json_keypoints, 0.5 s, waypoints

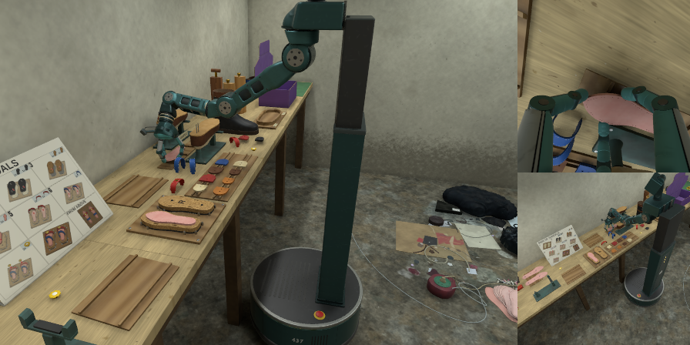R 627 14 839, 0 0 -100, -13 -99 0, 60, tips 0 -36 152, 34 19 152, -35 20 152. Base. Camera -80 1336 1465, 20 -88 -44, -97 -22 0
{"arm": {"points": [626.8, 14.2, 958.7, 632.0, 53.5, 838.6, 621.9, -25.8, 838.8], "thumb": [0.0, -35.5, 151.6], "index": [33.7, 19.4, 152.0], "middle": [-35.0, 20.2, 152.4]}, "base": [0.0, 0.0, 0.000]}

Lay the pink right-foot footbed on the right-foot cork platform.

{"arm": {"points": [608.9, 14.9, 1082.5, 631.7, 45.6, 964.1, 623.7, -19.4, 963.8], "thumb": [0.0, -29.5, 150.6], "index": [21.6, 14.9, 149.0], "middle": [-22.2, 13.3, 148.7]}}
